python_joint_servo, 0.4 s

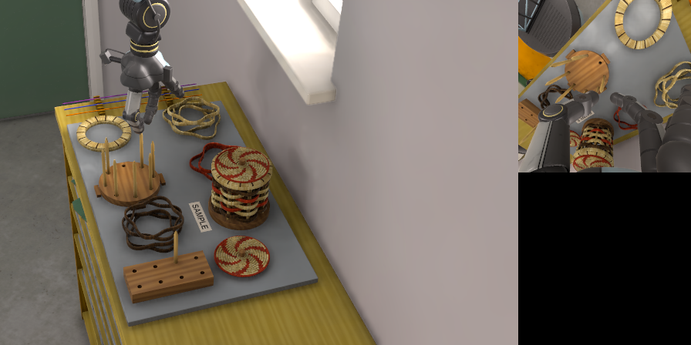R joints -25 60 -7 105 13 20 -33, 631 191 165, -5 -5 -100, 74 66 -7, 19, tips 0 -22 175, 30 124 157, 0 20 178, -30 125 157. Torso joints 857. Base. Camera 119 -1235 1315, 38 66 -65, 89 -45 7
arm.servo_j([-0.433, 1.044, -0.120, 1.827, 0.228, 0.348, -0.577])
arm.gripper.move(0.019)
arm.move_thumb(0.000, -0.022, 0.175)
arm.move_index(0.030, 0.124, 0.157)
arm.move_middle(0.000, 0.020, 0.178)
arm.move_ring(-0.030, 0.125, 0.157)
torso.move(0.857)
base.move(0.000, 0.000, 0.000)

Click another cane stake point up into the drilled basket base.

arm.servo_j([-0.436, 1.056, -0.121, 1.797, 0.225, 0.371, -0.574])
arm.move_index(0.030, 0.124, 0.158)
arm.move_ring(-0.030, 0.124, 0.157)
